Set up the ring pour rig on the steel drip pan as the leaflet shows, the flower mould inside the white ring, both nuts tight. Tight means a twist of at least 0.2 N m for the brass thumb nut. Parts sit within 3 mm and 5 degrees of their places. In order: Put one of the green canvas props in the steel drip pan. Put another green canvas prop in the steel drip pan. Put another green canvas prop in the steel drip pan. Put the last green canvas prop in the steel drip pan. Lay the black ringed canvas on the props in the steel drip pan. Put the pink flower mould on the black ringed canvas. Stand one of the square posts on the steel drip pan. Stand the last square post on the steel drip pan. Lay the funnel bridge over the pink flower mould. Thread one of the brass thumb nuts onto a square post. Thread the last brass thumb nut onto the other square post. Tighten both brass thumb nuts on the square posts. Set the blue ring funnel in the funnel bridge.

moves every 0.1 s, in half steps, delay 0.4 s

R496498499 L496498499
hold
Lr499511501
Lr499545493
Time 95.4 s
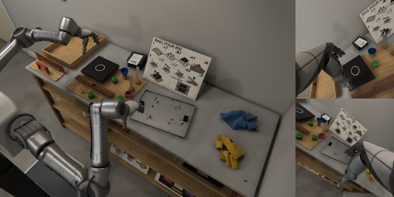C550 R481716409500600500554500584104t509490633i525612635m507613635r489613631e447726327 L413709538500600500446500416104t509510633i525388635m506387635r489387631e316688536

Li501500500r500564468
Lr501555443
Lr502526449
hold
Lr500500492
Lr500500497
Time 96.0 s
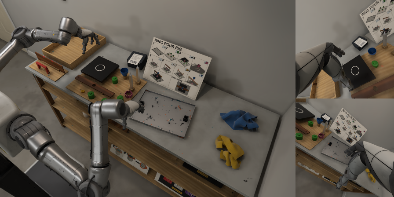C550 R481716409500600500554500584104t509490633i525612635m507613635r489613631e447726327 L413709538500600500446500416104t509510633i525388635m506387635r487431624e316688536

hold
Rr500489501
Rr499455493
Ri501500500r499436468
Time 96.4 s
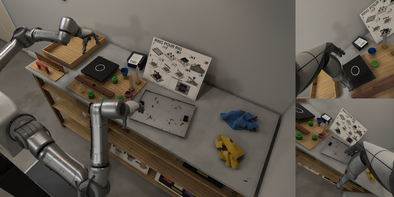C550 R481716409500600500554500584104t509490633i525612635m507613635r489613631e447726327 L413709538500600500446500416104t509510633i526388635m506387635r489457572e316688536

Rr500445443
Rr501474448
hold
hold
hold
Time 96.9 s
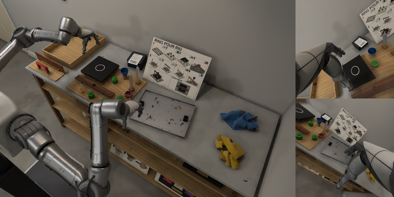C550 R481716409500600500554500584104t509490633i525612635m507613635r488569624e447726327 L413709538500600500446500416104t509510633i526388635m506387635r489457571e316688536

B500498500
B500493502
B500486504
B500480505
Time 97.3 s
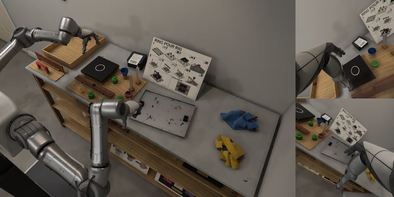C550 R481716409500600500554500584104t509490633i526612635m507613635r489543572e447726327 L413709538500600500446500416104t509510633i526388635m506387635r489457571e316688536

B500473506
B500466508
B500461509
B499455510
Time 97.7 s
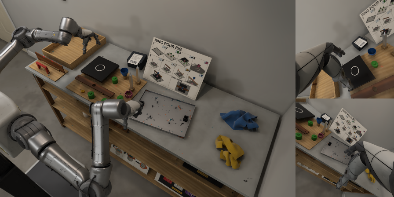C550 R483716409500600500554500584104t509490633i526612635m507613635r489543572e450726326 L415709538500600500446500416104t509510633i526388635m506387635r489457571e318688534

B499450512
B500447513
B500443514
B500440514
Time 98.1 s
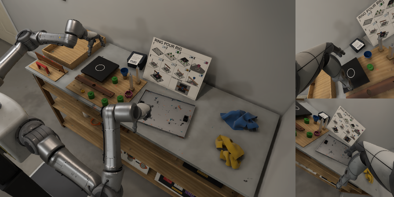C550 R495716405500600500552500586104t509490633i526612635m507613635r489543572e463726322 L424709532500600500448500414104t509510633i526388635m506387635r489457571e327687527

B500438515
B500437515
B500437515
B500437515
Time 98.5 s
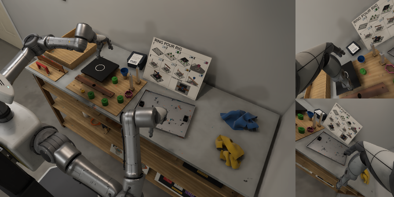C550 R514716399500600500548500588104t509490633i526612635m507613635r489543572e486726315 L438709524500600500452500412104t509510633i526388635m506387635r489457571e341687515

B500438515
B500439514
B500441514
B500445513
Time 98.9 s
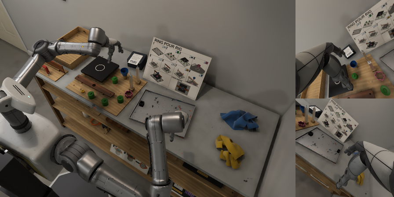C550 R537716394500600500544500590104t509490633i526612635m507613635r489543572e513726309 L456709515500600500456500410104t509510633i526388635m506387635r489457571e359688502

B500449512
B500454511
B500459510
B500465508
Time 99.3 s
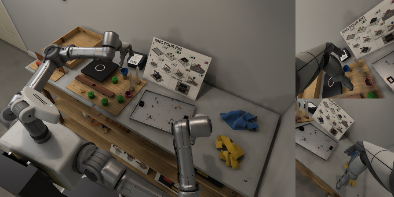C550 R560717390500600500540500592104t509490633i526612635m507613635r489543572e539726304 L473709507500600500460500408104t509510633i526388635m506387635r489457571e377688490

B500471507
B500477506
B500484504
B500491502
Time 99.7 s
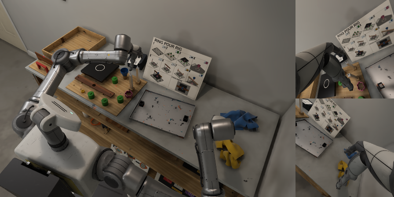C550 R577717387500600500537500593104t509490633i526612635m507613635r489543572e559725300 L487709501500600500463500407104t509510633i526388635m506387635r489457571e391688481

hold
hold
hold
hold
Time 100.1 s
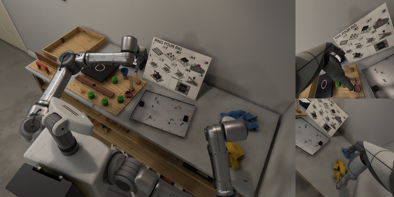C550 R586717386500600500536500593104t509490633i526612635m507613635r489543572e570725299 L494709499500600500464500407104t509510633i526388635m506387635r489457571e398688477

hold
L488506505502498501500t501495501i500503501m500503500
L471516514502496499500t501492501i500507501m500506500
L453534526502494499500t502490500i500510500m500509500
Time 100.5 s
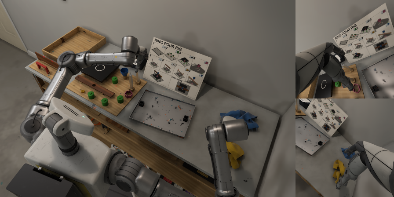C550 R586716387500600500535500594104t509490633i526612635m507613635r489543572e571726299 L494709499500600500465500406104t509510633i526388635m506387635r489457571e399688476

L440548535505490497500t502490500i500510500m500511500
L433558539507488498500t502490500i500509499m500511500
L430562540506488500500t502490500i500509500m500511500
L430562540506488500500t502490500i500510500m500511500
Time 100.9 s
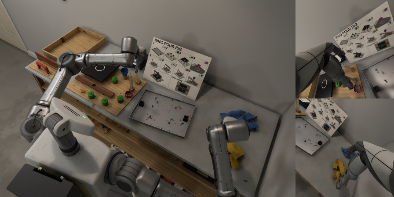C550 R587717386500600500535500594104t509490633i526612635m507613635r489543572e571726299 L492711500500600501466501406099t509506634i526391636m506390635r489457571e397689477

L430562540507488498500t500497500i500502500m500502500e434538506
L428564542506488500500t501486499i499507500m500507499r500500498
L428562542506488500500t500499500i500502500m500502500r501500500
L430562542506488500500t500498500i500502500m500502500
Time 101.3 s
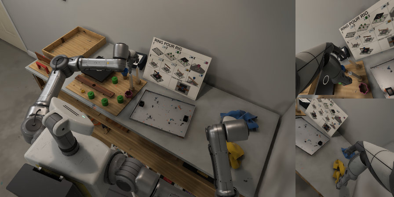C550 R587716387500600500535500594104t509490633i526612635m507613635r489543572e571726299 L478723509501600505474505404073t511493634i526404635m506404635r489457571e384698480

L430564542507488498500i500501500m500501501r500500501
L430564542507490498500t500501500i500501500
L430564540507490498500t500501500e447534489
L442566533504490499500e459530490
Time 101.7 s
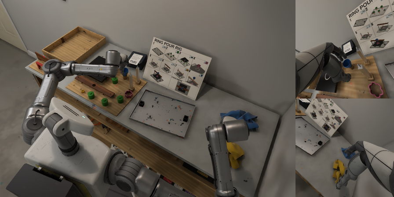C550 R587716386500600500535500594104t509490633i526612635m507613635r489543572e571726299 L463737518501599511482511402055t513482634i525411636m506411635r489457570e369707481

L458566521504492499500
L478556510
L491534504
L496518499
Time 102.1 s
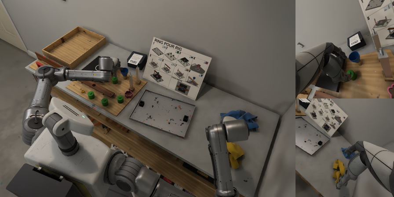C550 R587716386500600500535500594104t509490633i526612635m507613635r489543572e571726299 L448751528501599515491516402057t513485634i525412636m506412636r489457571e357715479

hold
hold
hold
hold
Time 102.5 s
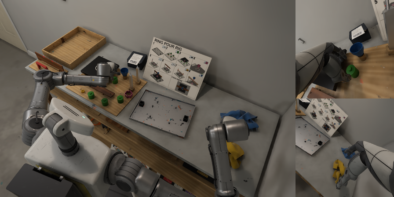C550 R587716387500600500535500593104t509490633i526612635m507613635r489543572e571726299 L443763531501598517494517402057t513486634i525412636m506412636r489457571e353722478

hold
L496496499
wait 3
L498508499
L498520499
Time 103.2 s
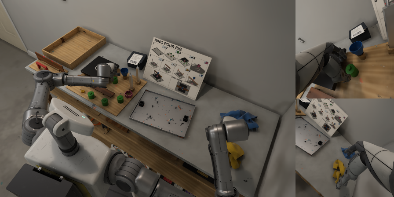C550 R587716386500600500535500594104t509490633i526612635m507613635r489543572e571726299 L443763531501598517494517402057t513486634i525412636m506412636r489457571e353722477

L498532499
L498536499t500499500i500502500m500502500
L498532499t501495500i500505500m500506500
L499520498
L497510497i500505500e502502499
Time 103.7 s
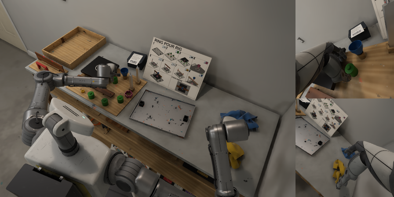C550 R587716386500600500535500594104t509490633i526612635m507613635r489543572e571726299 L443766531501598517494517402057t513486634i525412636m506412636r489457571e353723477

Lt500494500i500504500m500504499r500500499e502496501
Lt500501500i500501500m501500500r500500501
Lt500498500i500502500m500503500r500500501
Lt501487498i500508499m500508499r500500498
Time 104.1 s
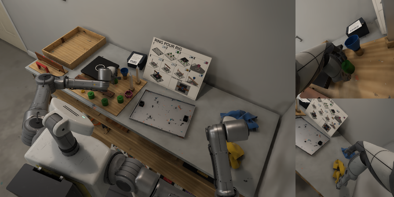C550 R587716387500600500535500594104t509490633i526612635m507613635r489543572e571726299 L443772531501598517494517402050t513482634i525416636m506417636r489457571e353727477

Lt500497500i500504500m500503500r500500499
Lt500497500i500505500m500504500
Lt500492499i499505499m500505499
Lt502477494i499511497m500511496r500499498
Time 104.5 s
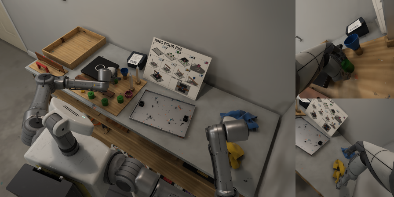C550 R587716386500600500535500594104t509490633i526612635m507613635r489543572e571726299 L443773531501598517494517402045t514480634i525419636m507419636r489457572e353727477

Lt504465488i498516495m499516493r500500497
Lt503465488m499515494r500500497
L498496499t503465488i498517496m499516494r500500497
L498482499t503466488r500500497
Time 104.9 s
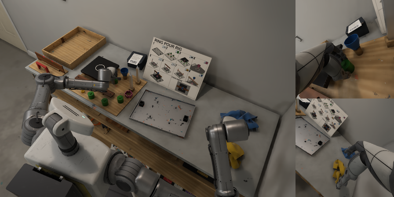C550 R587716386500600500535500594104t509490633i526612635m507613635r489543572e571726299 L443773531501598517494517402037t514477634i526423636m507424636r489457570e353727477

L498468499t503466488r500500497
L499464498t503467488i497518495r500499497
L499468498t503467488r500499497
L496480499t503467488r500499497
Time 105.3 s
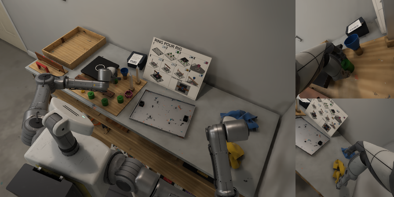C550 R587716386500600500535500594104t509490633i526612635m507613635r489543572e571726299 L443773531501598517494517402033t515474634i526424635m506425635r489456567e353727477

L496492499t503467488
Lt503467488r500499498
Lt503467488
Lt503467488m501515495r500498499
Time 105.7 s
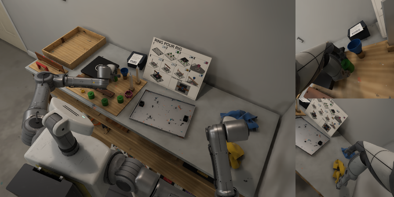C550 R587716386500600500535500594104t509490633i526612635m507613635r489543572e571726299 L443766531501598517494517402033t515474634i526423635m505426635r489455563e353724477

Lt502467488
L498496499t502467488
L498480499t502467488
L499460496t502467488m500516494
L503436488500502500500t502467488e503462505
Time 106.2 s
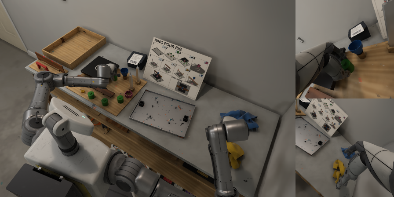C550 R587716386500600500535500594104t509490633i526612635m507613635r489543572e571726299 L443765531501598517494517402033t515474634i526423635m505425635r489454560e353723477

L509416477500506500500t502467488e503452505
L518414459500514500500t502467488e507452506
L528428439500518500500t502467488
L537452421500524500500t502467488
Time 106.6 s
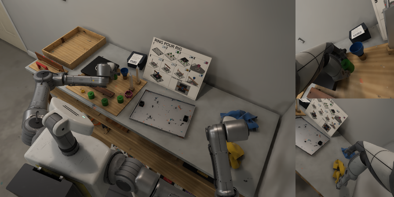C550 R587716387500600500535500594104t509490633i526612635m507613635r489543572e571726299 L443761531501598517494517402033t515474634i526423635m506425635r489453560e353721478

L544474411498528499500t502467488
L546498407498528499500t502467488i498519495
L546510405498528499500t502467488
L547518408498530499500t502467488e530512504
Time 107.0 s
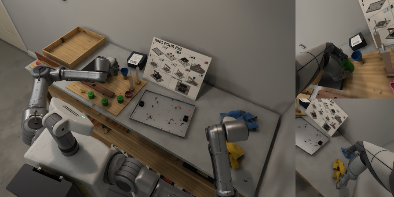C550 R587717386500600500535500593104t509490633i526612635m507613635r489543572e571726299 L447745522503598518485518403033t515474634i526423635m506425635r489453560e353712479

L549520408498530499500t502467489e530512504
L553520411498530499500t502467489e538516505
L560520415498532499500t502467489m500515495e551518504
L569520426500534500500t502467489i497518495
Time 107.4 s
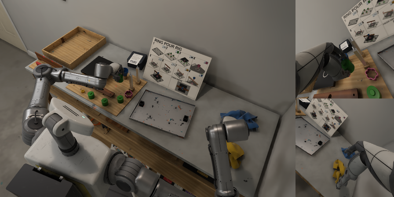C550 R587716386500600500535500594104t509490633i526612635m507613635r489543572e571726299 L458743503506598517466518408033t515474634i527424635m506425635r489453560e357712479

L576520432499534498500t502468489i497517495m500514495
L583522445499534498500t502469489
L589522457499536498500t502469489e561518497
L594520469499536498500t502469489e564508495
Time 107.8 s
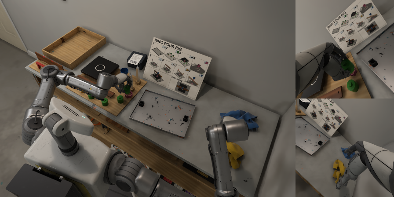C550 R587716386500600500535500594104t509490633i526612635m507613635r489543572e571726299 L470747484510599514445517418033t515474634i527424635m506426635r489453560e366715480

L597520480499534498500t502469489
L600520493501534498500t502469489
L601518502501532496500t502469489
L600518508499532496500t502469489
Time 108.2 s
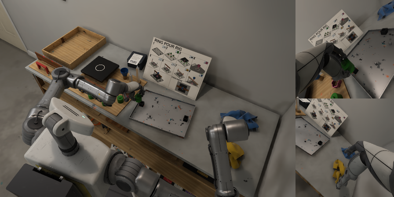C550 R587716386500600500535500594104t509490633i526612635m507613635r489543572e571726299 L489752472513599511426517435033t515474634i527424635m507426635r489453560e380719480

L601518510499532496500t502469489e576494480
L601516512499530496500t502469489
L600516514501530496500t502469489
L594518513501528496500t502469489
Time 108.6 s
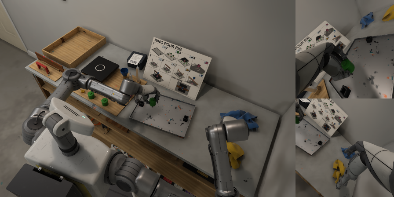C550 R587716386500600500535500593104t509490633i526612635m507613635r489543572e571726299 L512757469515599507412517456033t515474634i527424635m507426635r489453560e395720478

L582516511501524496500t502469489
L550520508501514496500t502469489
L517522505t502469489
L499514504501500496500t502469489
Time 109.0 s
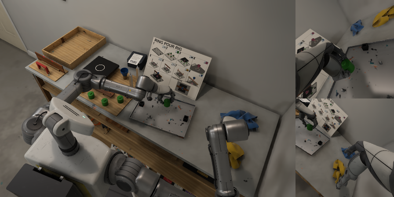C550 R587716386500600500535500593104t509490633i526612635m507613635r489543572e571726299 L534762471516599502404516478033t515474634i527424635m507426635r489453560e412718473

L496504501t502469489
Lt502469489
Lt502469489
L498498499t502469489
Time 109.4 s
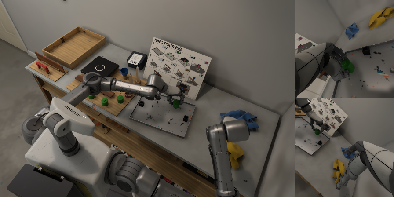C550 R587717386500600500535500593104t509490633i526612635m507613635r489543572e571726299 L547767473517598500402517490033t515474634i527424635m507426635r489453560e424718467

Lt502469489
Lt502469489
Lt502469489
L498498499499500502500t502469489
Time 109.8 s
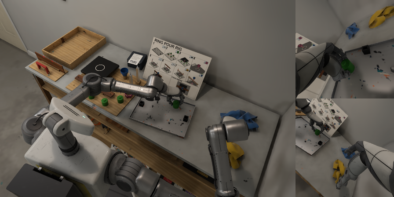C550 R587716386500600500535500594104t509490633i526612635m507613635r489543572e571726299 L546768473518598501402518490033t515474634i527424635m507426635r489453560e424719467

L500500500500500506500t502469489
L500504500502500507500t502469489
L498510499501500504500t502469489
L498516499t502468489i496518495
L496520499t502468489
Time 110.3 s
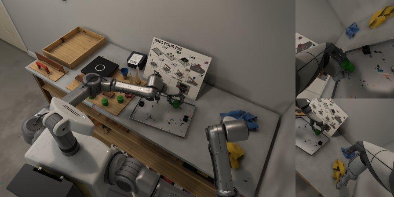C550 R587716386500600500535500594104t509490633i526612635m507613635r489543572e571726299 L547768473518598500402518490033t515474634i527424635m507426635r489453560e424719467

L497520497t502468489
L497516497t502468489
L498510499t502468489
Lt502468489
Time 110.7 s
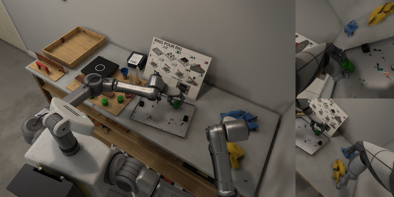C550 R587716386500600500535500593104t509490633i526612635m507613635r489543572e571726299 L547770473514599501402514490033t515474634i527424635m507426635r489453560e426719466

Lt502468489
Lt502468489
Lt502468489
Lt501483496i499509498m500507498
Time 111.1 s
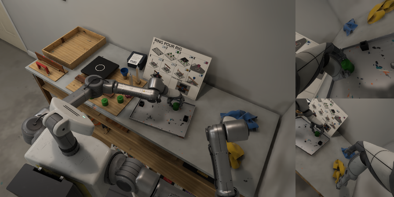C550 R587716386500600500535500594104t509490633i526612635m507613635r489543572e571725299 L547774473514599501402514490033t515474634i526424635m506425635r489453560e426721466

Lt500499500i500501500m500501500
Lt500501500i500499500m500499500
hold
L496502499t500500499i499499500m500499500
Lt500500499m500499500
Lt499504500i500495500m500495500
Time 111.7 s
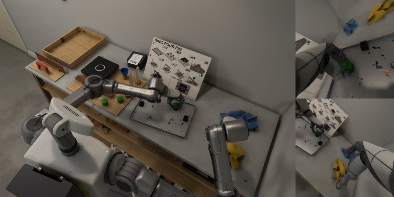C550 R587716386500600500535500594104t509490633i526612635m507613635r489543572e571726299 L547774473514599501402514490035t514475634i526423635m506425635r489453560e426721465

Lt499509501i500491500m500490500r500502505
Lt499507501m500492500
Lt499504500i500497500m500496500r500501506
Lt500500499i500502500r500501506
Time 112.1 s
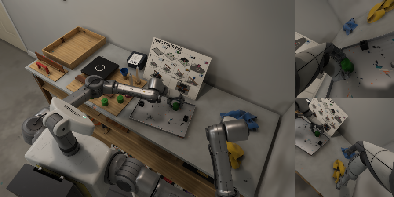C550 R587716386500600500535500594104t509490633i526612635m507613635r489543572e571726299 L547775473514599501402514490039t514477633i525421635m506423635r489453560e426721466

Lt500499500r500501505
L496488499r500502504e504486499
L496472499r500501502
L488452499t500503500i500497500m500497500
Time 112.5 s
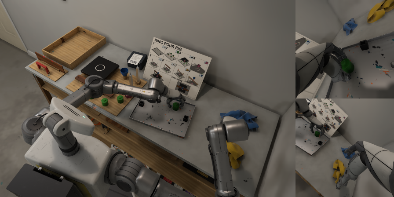C550 R587716386500600500535500594104t509490633i526612635m507613635r489543572e571726299 L547775473514599501402514490054t513484634i526413636m506415635r489455566e426721466

L469436499498500501500
L441440504496498501500
L413466506493498502500
L395486509493498504500
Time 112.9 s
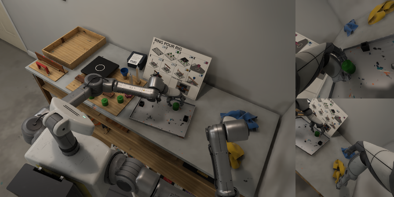C550 R587716386500600500535500594104t509490633i526612635m507613635r489543572e571726299 L547771473514599501402514490052t513483634i525415636m506415635r489457571e426719466

L391494510493498504500e407492535
L394496507491500504500
L394494507491500504500
L391494508490498505500
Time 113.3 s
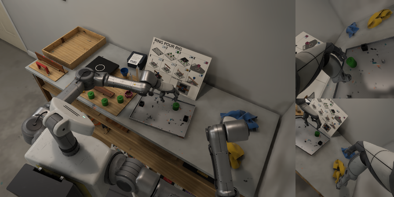C550 R587716386500600500535500594104t509490633i526612635m507613635r489543572e571726299 L532761474514599498402513488058t513486634i526412636m506412635r489457571e414713473

L391494510490498505500
L391494508491498504500e408486507
L391496508493498504500e404480501
L391496508492500506500
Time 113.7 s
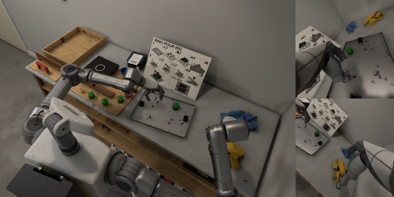C550 R587716386500600500535500594104t509490633i526612635m507613635r489543572e571726299 L510760476512599493402511486058t513486634i526412636m506412635r489457571e392712480

L391496508490500505500
L393494509491498504500
L393494509493498504500
L391494508492498506500
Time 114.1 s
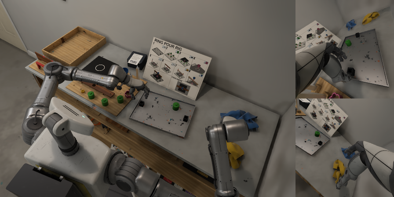C550 R587717386500600500535500594104t509490633i526612635m507613635r489543572e571726299 L487759478510599488402508484058t513486634i526412636m506412635r489457571e370710481

L391494508490498505500
L391494508491498504500e415472463
L391494510491498504500
L400504509493500504500
